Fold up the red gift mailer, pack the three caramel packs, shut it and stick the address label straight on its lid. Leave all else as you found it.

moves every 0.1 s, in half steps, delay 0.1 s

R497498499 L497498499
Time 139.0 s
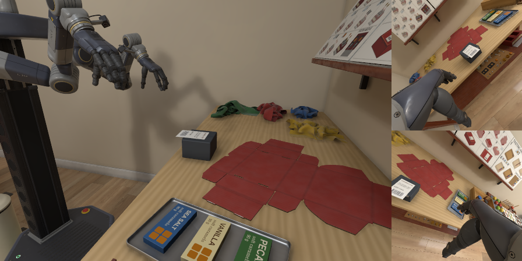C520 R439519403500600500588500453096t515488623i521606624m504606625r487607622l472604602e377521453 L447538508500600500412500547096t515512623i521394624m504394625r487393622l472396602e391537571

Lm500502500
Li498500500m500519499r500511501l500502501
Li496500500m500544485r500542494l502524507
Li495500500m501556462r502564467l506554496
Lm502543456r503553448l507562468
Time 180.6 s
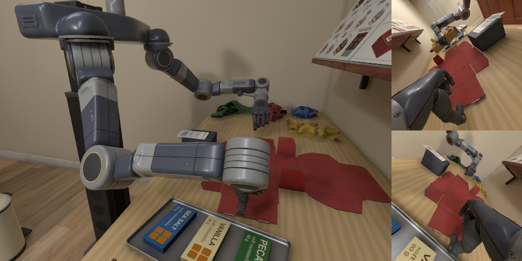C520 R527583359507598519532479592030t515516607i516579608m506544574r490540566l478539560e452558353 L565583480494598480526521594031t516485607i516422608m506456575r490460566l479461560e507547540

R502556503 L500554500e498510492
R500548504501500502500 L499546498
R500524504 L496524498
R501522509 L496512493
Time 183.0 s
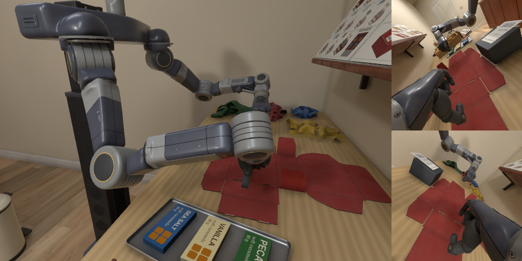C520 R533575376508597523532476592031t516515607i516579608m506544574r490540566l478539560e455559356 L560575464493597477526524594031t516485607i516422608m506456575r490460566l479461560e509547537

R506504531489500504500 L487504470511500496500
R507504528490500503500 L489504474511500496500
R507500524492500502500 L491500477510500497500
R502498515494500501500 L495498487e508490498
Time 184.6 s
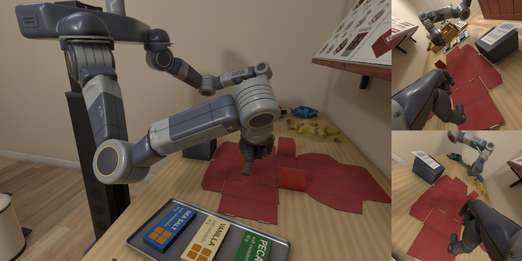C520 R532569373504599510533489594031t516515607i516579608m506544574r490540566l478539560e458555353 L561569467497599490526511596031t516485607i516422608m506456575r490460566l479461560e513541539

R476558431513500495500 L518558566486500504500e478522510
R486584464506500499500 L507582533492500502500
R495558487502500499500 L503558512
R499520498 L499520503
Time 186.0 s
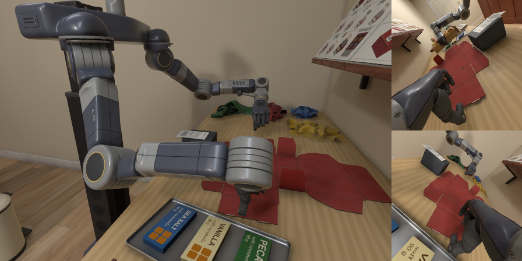C520 R528583359507598519532480592031t516515607i516579608m506544574r490540566l478539560e453557353 L565583480495598480526521594031t516485607i516422608m506456575r490460566l479461560e507546541

R545512490500504500500e533470490 L502502508
R555516487498506501500 L502504508
R555516487497508499500 L502504508
R554514489499506498500 L501502509
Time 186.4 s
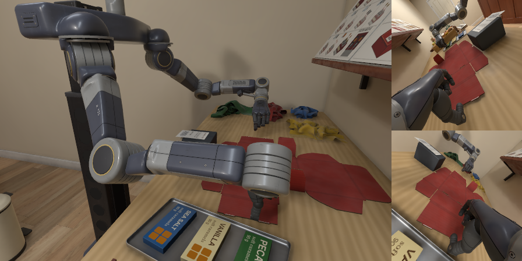C520 R537586357506598519535480592031t516515607i516579608m506544574r490540566l478539560e459552352 L566584481495598480526521594031t516485607i516422608m506456575r490460566l479461560e507546541

R549516488499506498500 L501500509
R528520493497504499500 L501502509
R506522499 L501504509
R498518501 L501502509
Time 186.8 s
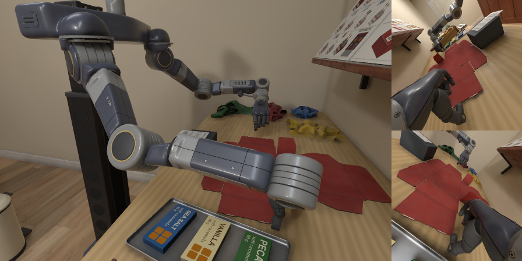C520 R547590355507598518538481590031t516515607i516579608m506544574r490540566l478539560e468546353 L566585483495598480526521594031t516485607i516422608m506456575r490460566l479461560e507546541

R498514504 L501502509
R500506507 L501502509
R504502514 L501504509
R505502520 L502504508
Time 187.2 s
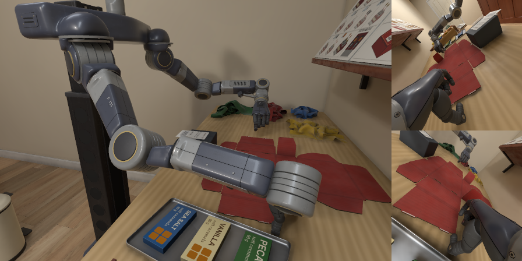C520 R547593355508598517538481590031t516515607i516579608m506544574r490540566l478539560e468547353 L567585485495598480526521594031t516485607i516422608m506456575r490460566l479461560e507546541

R505500525 L502502508
R506500526 L501502509
R508500525t501500500 L501502509
R506500522
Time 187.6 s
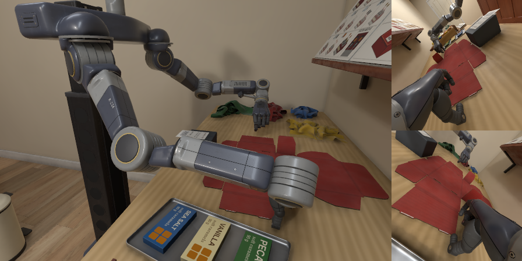C520 R549593360508598517538482590031t515515607i516579608m506544574r490540566l478539560e468549355 L568586487495598480526521594031t516485607i516422608m506456575r490460566l479461560e508545541

R503500517
hold
Rt500501500
R495496496
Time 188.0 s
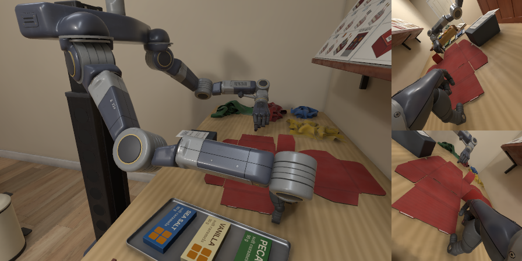C520 R550593363508598517538482590031t516515607i516579608m506544574r490540566l478539560e469549356 L568586487495598480526521594031t516485607i516422608m506456575r490460566l479461560e508545541

R491490492
R471484498502498499500
R449484509502496499500
R441482514502494499500t500499500e455530494
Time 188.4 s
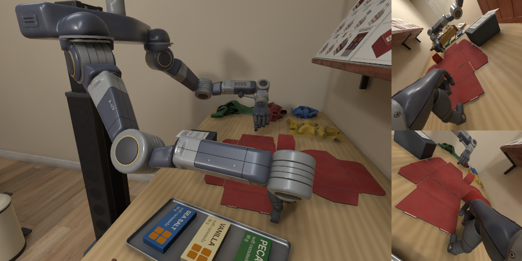C520 R547591362507598518538481591030t516516607i516579608m506544574r490540566l478539560e466551355 L568587487495598480526521594031t516485607i516422608m506456575r490460566l479461560e508545541

R441482514502494499500
R442484515503494501500
R446486515503494501500
R467490507
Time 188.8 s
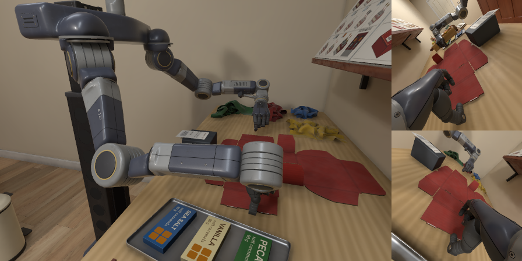C520 R535588365508598519534480592031t516515607i516579608m506544574r490540566l478539560e456558355 L568586487495598480526521594031t516485607i516422608m506456575r490460566l479461560e508546541

hold
hold
hold
R497516502500498500500 L497518502
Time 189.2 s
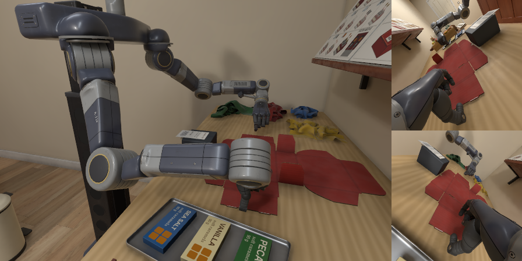C520 R531587366507598520533479592031t516515607i516579608m506544574r490540566l478539560e453560356 L568586487495598480526521594031t516485607i516422608m506456575r490460566l479461560e508545541

R497532502 L495534503
R499532503 L495530499
R500520504 L497518495
R500510507 L495510491
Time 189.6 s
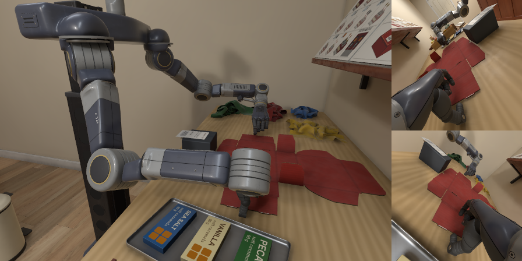C520 R531592367507598520532479592031t516515607i516579608m506544574r490540566l478539560e453561357 L568592487495598480526521594031t516485607i516422608m506456575r490460566l479461560e507547540

R500504512 L494504490
R502504515 L495502487
R504502514 L495502487498500501500e506496499
R502498508508500498500 L496498493492500502500e504498500
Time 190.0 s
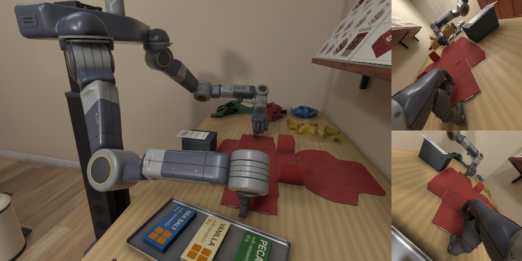C520 R531593369507598519532480593031t516515607i516579608m506544574r490540566l478539560e453562358 L567593485495598480526520595031t516484607i516422608m506456575r490460566l479461560e507548539

R499492503516500495500t500501500 L496492498484500505500
R498488501518500494500 L497488499482502506500
R498486501513498495500 L497484499486502504500
R498480504510498497500t499502499 L496478498490500503500
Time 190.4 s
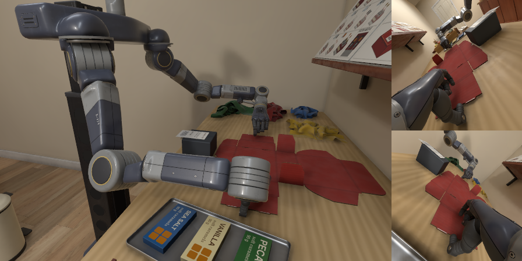C520 R532591369509596527531471591032t516514608i516579608m506544574r490540566l478539560e453562358 L567592485492596472525529592032t516486608i516422608m506456575r490460566l479461560e507548539

R499474505508500498500t499503499 L495474496494500501500t500498499
R502468511 L494468490
R502464515 L494464485498500501500
R504462523498498501500 L491462477
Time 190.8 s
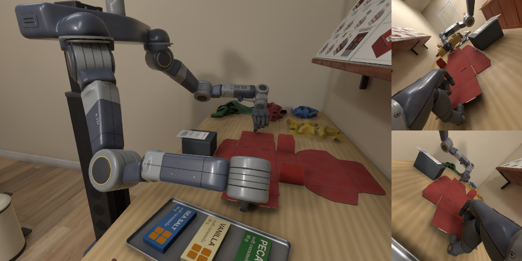C520 R532586370511594532531466589032t516514608i516579608m506544574r490540566l478539560e453562358 L567586484492594468525533591032t516486608i516422608m506456575r490460566l479461560e507548540

R505464529497498502500e507492496 L488464472503502501500t500497499
R508470534496500500500t500503499e508494498 L487470466506502499500
R510476538494500501500 L485474462508500498500t500497499
R510482541492498502500t500503499 L483480459508500498500t499497499
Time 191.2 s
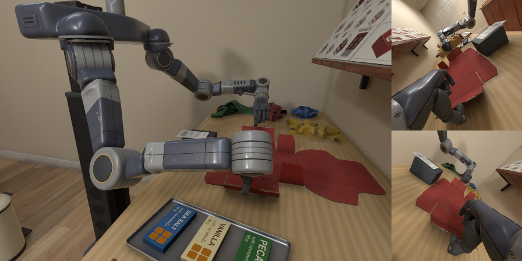C520 R533579374510595529531469590031t515515607i516579608m506544574r490540566l478539560e454560357 L565579480492595470525531592031t517485607i516422608m506456575r490460566l479461560e508547540

R511488542493500504500 L485488458506502499500e509494495
R511492542493500504500 L486492460506502499500
R510496541492500502500t501500500 L486496460508500498500t500501500
R510502538490500503500t501499500 L487502461510500497500
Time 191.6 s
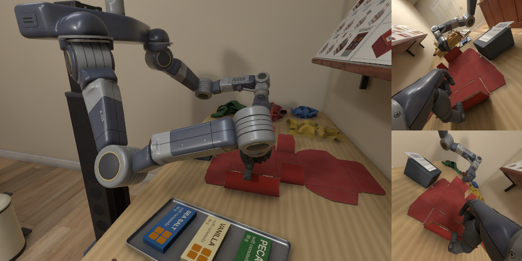C520 R535575382508597523531476592028t515518606i516579608m506544574r490540566l478539560e457560358 L563575472494597476526524594028t516482606i516422608m506456575r490460566l479461560e509545539

R507506533490500503500t501498501 L488506468511500496500t500502501
R504502528490500503500t500498501 L487502473510500497500
R504498523492500502500 L489498477508500498500
R502498515496500500500 L492498486t500501500
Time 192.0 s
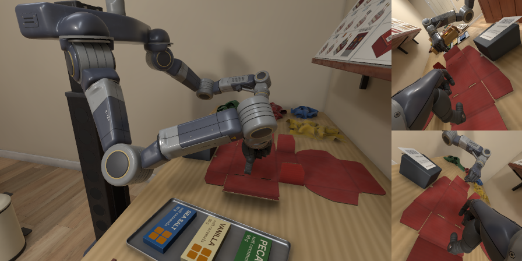C520 R537576389505599515532484593029t516517607i516579608m506544574r490540566l478539560e460559360 L561576465496599484526516595030t516484607i516422608m506456575r490460566l479461560e510545537

R498500501497500499500t500499500 L497498499502500499500
R490500476496500500500 L507500524504500500500
R484494453494500501500 L514496548506500499500
R483470452497500502500 L513470550e505474520
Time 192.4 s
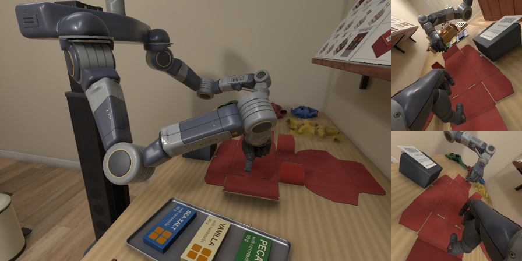C520 R537576389504599512532488594031t516515607i516579608m506544574r490540566l478539560e460559360 L561576465496599488526512596031t516485607i516422608m506456575r490460566l479461560e511544537

R487448461 L509448539502500499500
R491462477 L505462520
R494486494 L501486506
hold
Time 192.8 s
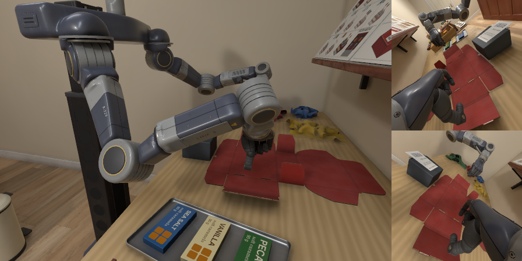C520 R535569380504599510532489594031t516515607i516579608m506544574r490540566l478539560e461555356 L563569474497599490526510596031t516485607i516422608m506456575r490460566l479461560e512539541

hold
Re499492491
Re493482476
Re488474468
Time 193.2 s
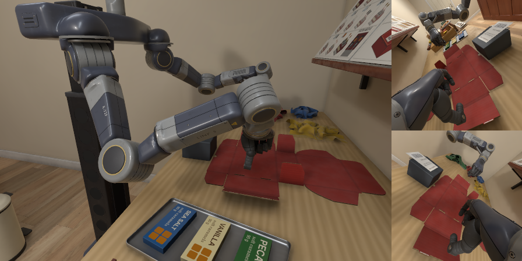C520 R535568381503599510532490594031t516515607i516579608m506544574r490540566l478539560e460555355 L563569474497599490526510596031t516485607i516422608m506456575r490460566l479461560e512539541

Re488468463
R500500500e487464461
Re488462463
Re489458465
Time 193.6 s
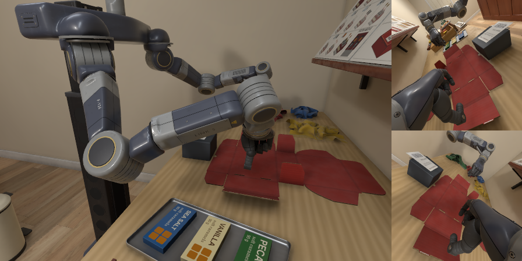C520 R535569380503599510532490594031t516515607i516579608m506544574r490540566l478539560e457548347 L563569474497599490526510596031t516485607i516422608m506456575r490460566l479461560e512539541

Re490456467
Re494468478
hold
hold
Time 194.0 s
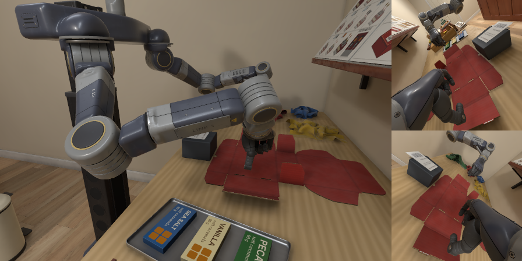C520 R535569380503599510532490594031t516515607i516579608m506544574r490540566l478539560e455540340 L563569474497599490526510596031t516485607i516422608m506456575r490460566l479461560e512539541

R486502515502516499500 L495496468502492499500t499501502i499498503
R473504529502532496500 L493494437504486500500t499506509i499490514
R471502533502536496500 L491494424506484499500t500513516i499484517e518494476
R473502534502536496500 L492494426505484497500t500522514i500480512
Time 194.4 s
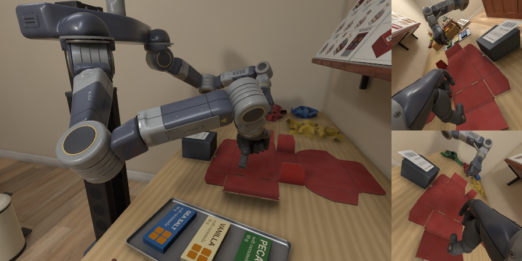C520 R532569384505599510543488589031t516515607i516579608m506544574r490540566l478539560e449543340 L563568467497600492521509597034t515486610i515418613m506456575r490460566l479461560e513540539

R473504537502536496500 L494494427505484497500t498517508
R473502537504538495500e451530512 L494494427504482500500t502511502
R473502534504538495500 L494494427504482500500t500503500
R473506534503536498500 L494498430503484498500
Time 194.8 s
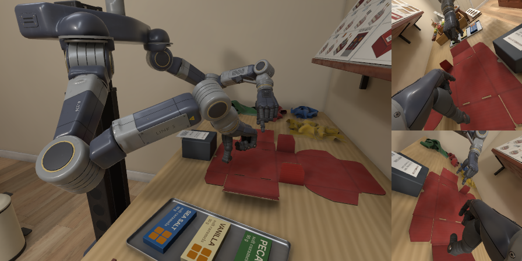C520 R527570391511599510566485573031t516515607i516579608m506544574r490540566l478539560e438551342 L562567450499600496508504600066t514508624i515398625m506456575r490460566l479461560e518538532

R474508536503536498500 L494512434503486498500t499500500e518492464
R474510536502536496500 L495528440503486498500
R474512536502536496500 L496548461503490498500
R476516535501538497500 L496564481
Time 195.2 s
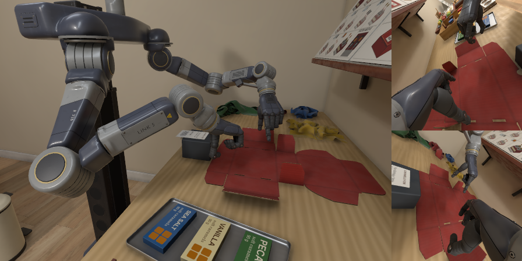C520 R522572399516598509584481551031t516515607i516579608m506544574r490540566l478539560e429559348 L561570435500600500497500600066t515509624i515398625m506456575r490460566l479461560e522537524

R478520534502538499500 L498570497
R478526534502536499500 L498568501
R480532533499536498500 L498556501e487520498
R482536533497538499500 L498542501e493512500
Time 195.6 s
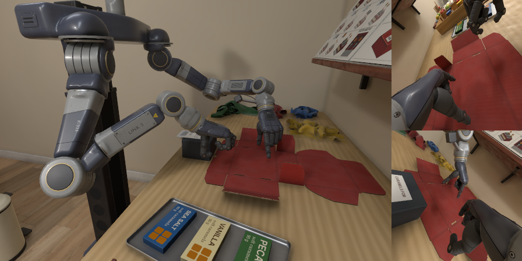C520 R517577406520598506595479525031t516515607i516579608m506544574r490540566l478539560e423569362 L561585433500600500495500600066t515508624i515398625m506456575r490460566l479461560e519544521

R484540532498538501500 L498532501
R485538530500534500500 L498528501
R491522517500520500500 L499528503
R498508504 L499528503
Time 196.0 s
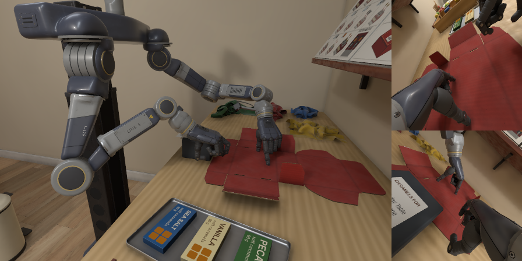C520 R513585414521598500598479498031t516515607i516579608m506544574r490540566l478539560e419574372 L561590433501600499495501600068t514510624i515399625m506456575r490460566l479461560e518546521

R503504501500502500500 Li501499500
Li501500500
R502500499 Lt501494502i501505502m500500499r500500499l500500499
Lt500489503i500510503m500500497r500500497l500500497
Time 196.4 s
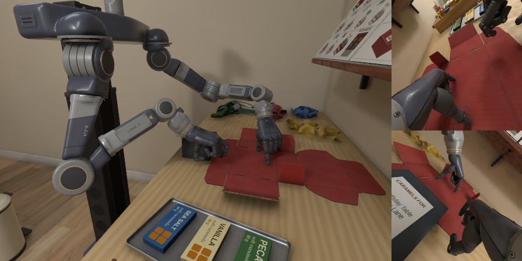C520 R513586414521598499598478495031t516515607i516579608m506544574r490540566l478539560e419574373 L561590432501600499495501600068t515511623i515399625m506457575r490460566l479461560e518546521

Lt500486503i500512503l501500497
R503500498 Li500512502m500500497r500500497
Lt501487503i501510502m500500497r500500497l501499497
Lm500500497
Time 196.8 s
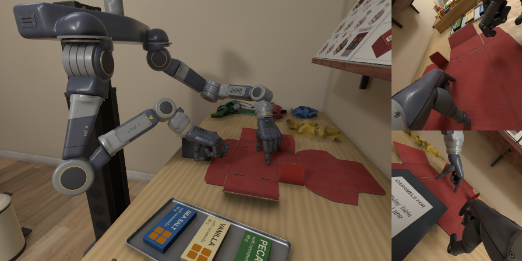C520 R513586414521598499598479495031t516515607i516579608m506544574r490540566l478539560e419575373 L561590432501600499495501600068t514510624i514400625m506456571r490460563l479461557e518546521

Lt501485504i501512503m500500497r500500497
Lt501488503i501508502m500500497r500500497l500500498
Lt500491502i500506501m500500497l500500498
R503512498500500504500 Lt500494502i500502501r500499499l500499499
